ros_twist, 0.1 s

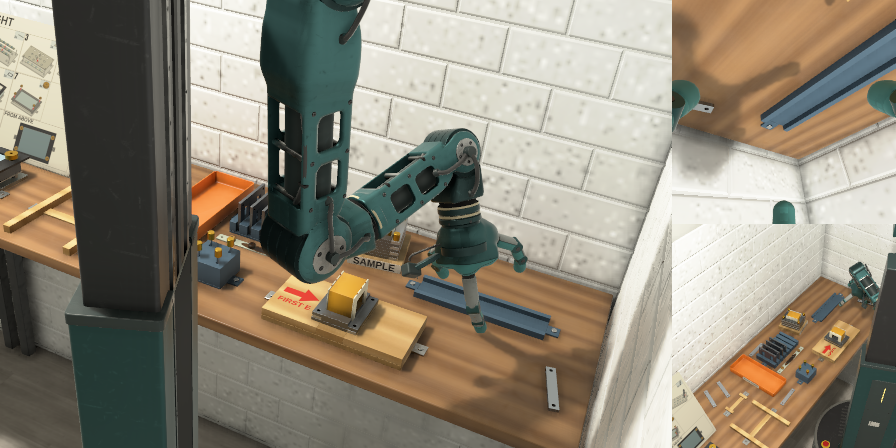R 362 184 127, 40 30 -87, 8 93 36, 121, tips 0 -69 153, 60 34 153, -59 34 153. Base. Camera 88 -767 794, 3 85 -52, 100 2 9

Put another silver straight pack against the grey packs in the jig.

twist: {linear: {x: 0.159, y: -0.090, z: -0.073}, angular: {x: -0.85, y: 0.66, z: 0.54}}
gripper: {position: 0.121}
thumb: {thumb_x: 0.000, thumb_y: 0.000, thumb_z: 0.000}
index: {index_x: 0.000, index_y: 0.000, index_z: 0.000}
middle: {middle_x: 0.000, middle_y: 0.000, middle_z: 0.000}
cmd_vel: {linear: {x: 0.000, y: 0.000}, angular: {z: 0.00}}
